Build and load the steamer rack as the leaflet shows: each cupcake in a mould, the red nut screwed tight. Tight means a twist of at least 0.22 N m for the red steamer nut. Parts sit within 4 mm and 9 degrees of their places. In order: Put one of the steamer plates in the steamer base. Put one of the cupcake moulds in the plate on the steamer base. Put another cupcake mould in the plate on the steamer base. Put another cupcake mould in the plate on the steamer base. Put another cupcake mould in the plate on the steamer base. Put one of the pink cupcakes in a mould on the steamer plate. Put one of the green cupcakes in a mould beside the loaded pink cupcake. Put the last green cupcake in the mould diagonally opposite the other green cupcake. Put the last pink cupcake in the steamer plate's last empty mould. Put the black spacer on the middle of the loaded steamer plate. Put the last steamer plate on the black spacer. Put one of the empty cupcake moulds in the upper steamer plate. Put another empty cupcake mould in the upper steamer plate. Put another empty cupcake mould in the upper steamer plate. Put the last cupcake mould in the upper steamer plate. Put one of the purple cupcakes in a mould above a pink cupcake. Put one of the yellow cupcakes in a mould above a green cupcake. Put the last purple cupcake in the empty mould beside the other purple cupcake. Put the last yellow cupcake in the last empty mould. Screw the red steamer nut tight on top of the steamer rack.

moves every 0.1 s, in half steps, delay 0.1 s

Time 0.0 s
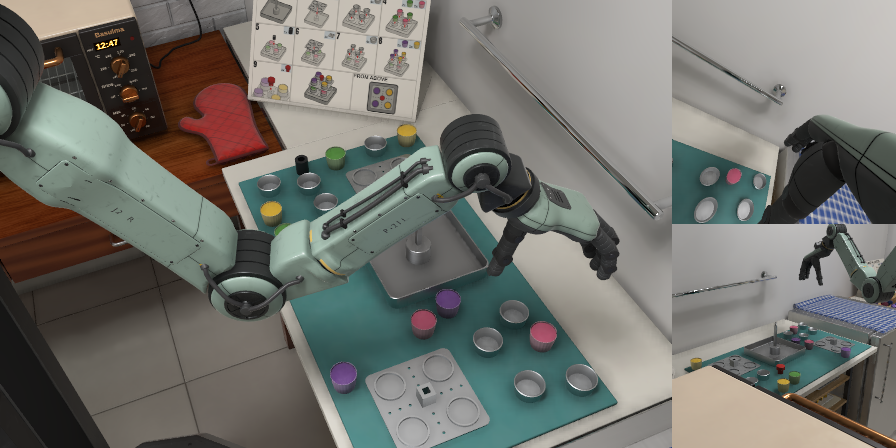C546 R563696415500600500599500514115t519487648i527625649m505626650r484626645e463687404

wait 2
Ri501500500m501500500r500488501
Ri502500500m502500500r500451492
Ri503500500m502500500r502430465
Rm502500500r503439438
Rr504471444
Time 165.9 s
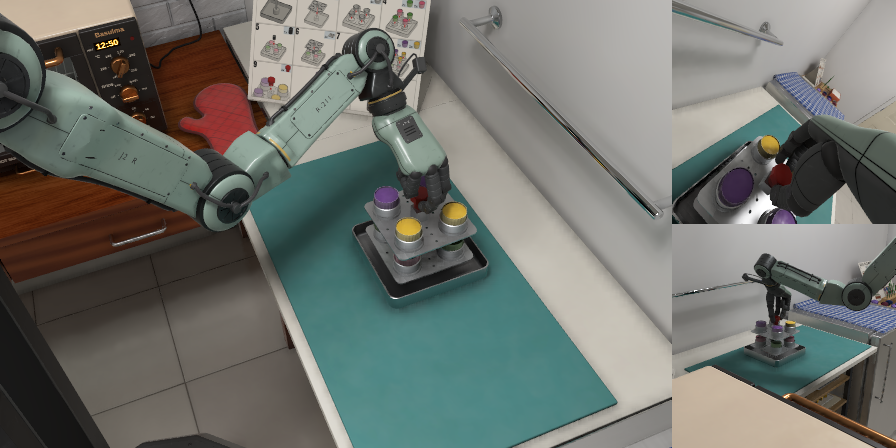C546 R526725480500600500556500417031t517529648i530579650m508579649r487551568e446684443

R500500500500436500500t501498500i500504500m500503500
R499500498500424500500t501495500i500506501m500507500r500499503
R499500498500420500500t501495500i500506501m501508500r500498507
R499502498500422500500t501497500m500505500r500497508
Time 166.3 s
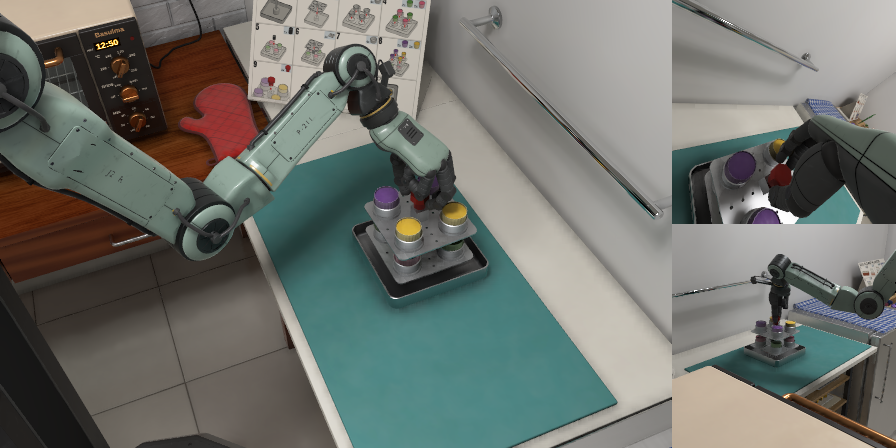C546 R526725480500600500589500453038t519527649i530583650m508583649r487551569e439691435

R500502500500424500500t501500500i500502500r500498508
R500500500502428499500t500501500
R499500498503430500500r500500503
R499502498501432502500
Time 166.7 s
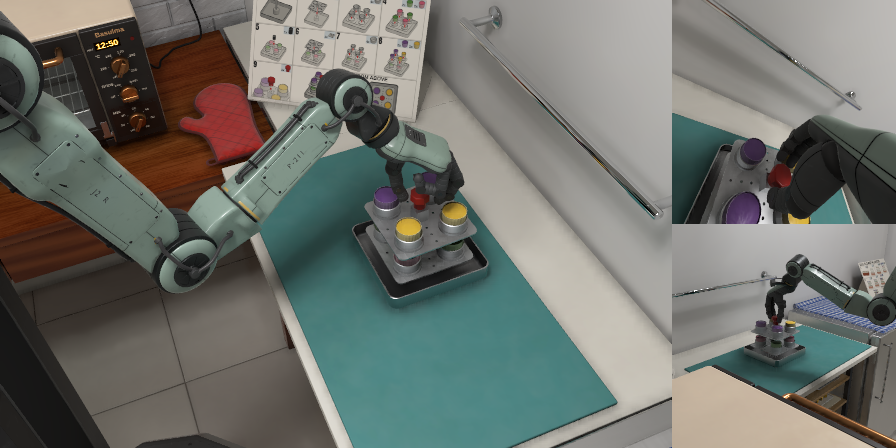C546 R526725480500600499600500509042t520525649i531586650m508587649r487548578e433696424

R500502500500432500500r500500501
R502500499503432500500
R502502499501434502500
R500502500501434502500
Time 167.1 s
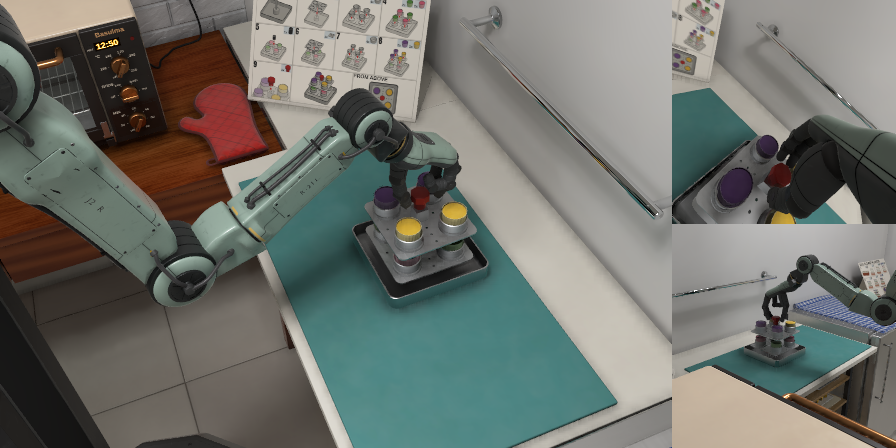C546 R526725480500600499578500563042t520526649i530586650m508587649r487548579e435696418

R500500500501432502500
R500500500501430502500
R502500499501428502500
R502500499500426503500
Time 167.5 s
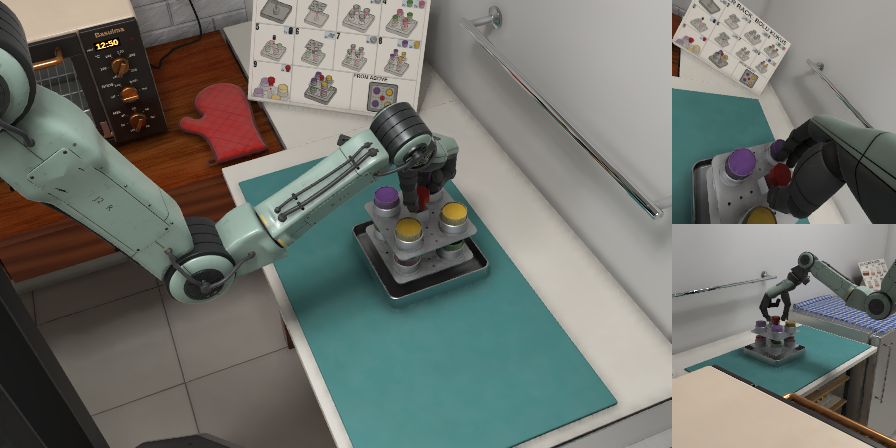C546 R526725480501600500534500594042t520526649i530586650m508587649r487548579e444693418

R500500500500422503500
R500500500500420503500
R500500500500416503500
R500498500500416503500t500501500i500499500
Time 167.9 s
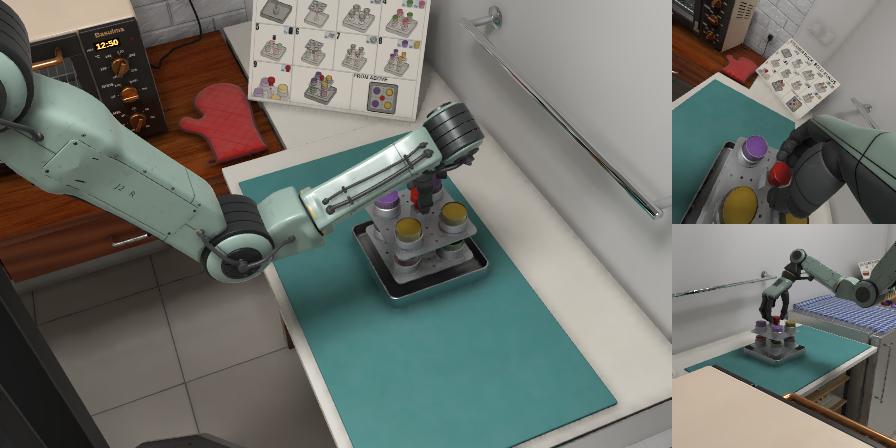C546 R526725480501600500481500598042t520526649i530586650m508587649r487548579e456687421

R499498498500434503500t500504500i500495500m500497501
R499498498500456503500t500508500i500492500m500493501
R499498498498476501500t500510500i500490500m500490500
R500498500t500511500i500489500m501489500
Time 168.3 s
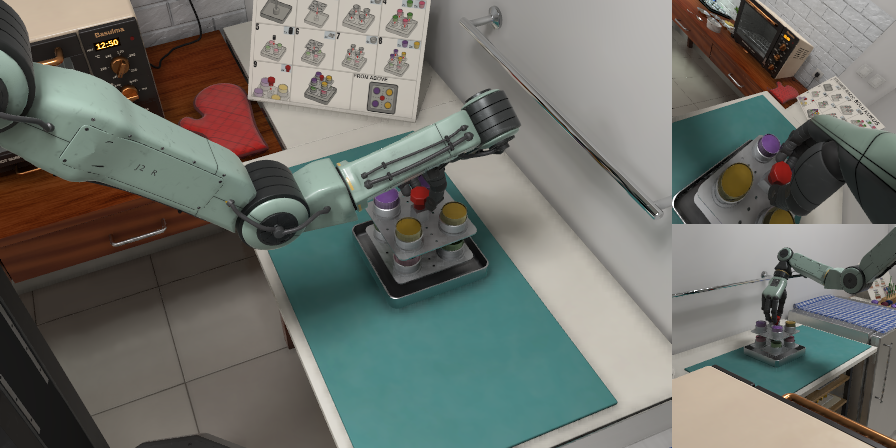C546 R526725480500600500441500581032t520531649i531581650m508582650r487548579e468677427

Rt500501499i500498499m500499499
Rt500508497i499496498m500498498r500501499
Rt501515495i498493497m499496497r500500496
Rt501514497i499493498
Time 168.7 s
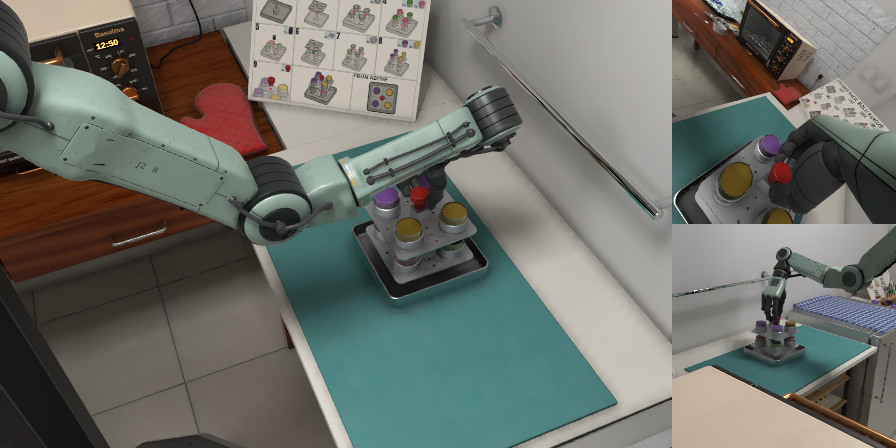C546 R526725480500600500440500580029t519532648i531580650m508579649r487549579e469676427

Rt501512497r500500496
Ri499492498r500500497
R500498500500510500500r500500497
R500498500500538500500r500501497
